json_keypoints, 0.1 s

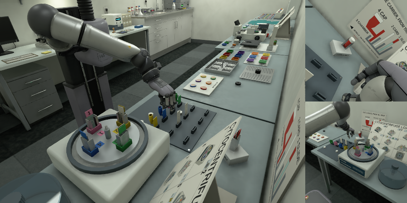R 572 -116 134, 8 0 -100, 99 -13 8, 11, tips 12 23 105, 13 55 105, 6 37 61, -9 33 55. Base. Camera 855 -568 489, -52 67 -52, 81 59 -5
{"arm": {"points": [562.8, -115.2, 253.4, 556.8, -113.6, 132.5, 587.4, -117.7, 134.9], "thumb": [12.4, 22.7, 104.6], "index": [12.8, 55.4, 105.2], "middle": [5.5, 37.2, 61.3], "ring": [-8.5, 33.4, 55.4]}, "base": [0.0, 0.0, 0.000]}

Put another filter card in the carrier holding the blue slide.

{"arm": {"points": [568.3, -55.9, 228.5, 562.7, -53.8, 107.6, 593.1, -57.8, 110.1], "index": [12.7, 55.3, 105.2], "middle": [5.5, 36.3, 62.1], "ring": [-8.5, 33.4, 54.7]}, "base": [0.0, 0.1, 0.000]}
